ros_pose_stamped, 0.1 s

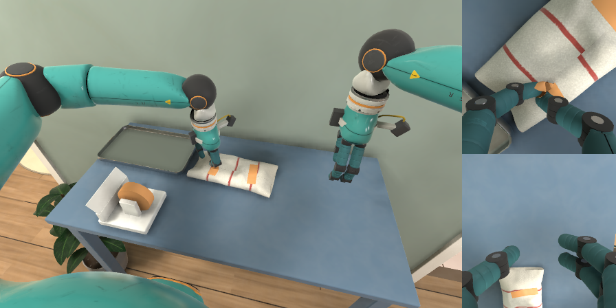R 494 -245 158, -3 0 -100, -100 2 3, 41, tips 0 -30 145, 12 29 146, -12 29 147. L 538 61 53, 14 -1 -99, -71 -70 -9, 9, tips 0 5 144, 12 -5 144, -12 -37 147. Base. Camera 87 -108 539, 70 17 -69, 24 -97 0
right_pose: {position: {x: 0.4937, y: -0.2448, z: 0.1578}, orientation: {x: 0.699, y: -0.715, z: -0.009, w: 0.009}}
right_gripper: {position: 0.0411}
right_thumb: {thumb_x: 0.0000, thumb_y: -0.0295, thumb_z: 0.1450}
right_index: {index_x: 0.0115, index_y: 0.0286, index_z: 0.1464}
right_middle: {middle_x: -0.0115, middle_y: 0.0288, middle_z: 0.1470}
left_pose: {position: {x: 0.5382, y: 0.0614, z: 0.0525}, orientation: {x: -0.919, y: 0.388, z: -0.066, w: 0.021}}
left_gripper: {position: 0.0088}
left_thumb: {thumb_x: 0.0000, thumb_y: 0.0050, thumb_z: 0.1436}
left_index: {index_x: 0.0115, index_y: -0.0046, index_z: 0.1441}
left_middle: {middle_x: -0.0115, middle_y: -0.0373, middle_z: 0.1468}
base: {forward: 0.0000, left: 0.0000, turn_left: 0.000}

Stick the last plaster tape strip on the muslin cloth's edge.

right_pose: {position: {x: 0.4937, y: -0.2445, z: 0.1580}, orientation: {x: 0.699, y: -0.715, z: -0.009, w: 0.009}}
right_gripper: {position: 0.0414}
right_thumb: {thumb_x: 0.0000, thumb_y: -0.0298, thumb_z: 0.1451}
right_index: {index_x: 0.0115, index_y: 0.0286, index_z: 0.1472}
right_middle: {middle_x: -0.0115, middle_y: 0.0287, middle_z: 0.1470}
left_pose: {position: {x: 0.5458, y: 0.0610, z: 0.0464}, orientation: {x: -0.917, y: 0.387, z: -0.093, w: 0.030}}
left_gripper: {position: 0.0070}
left_thumb: {thumb_x: 0.0000, thumb_y: 0.0045, thumb_z: 0.1436}
left_index: {index_x: 0.0115, index_y: -0.0026, index_z: 0.1432}
left_middle: {middle_x: -0.0115, middle_y: -0.0369, middle_z: 0.1468}
base: {forward: -0.0002, left: 0.0000, turn_left: 0.000}
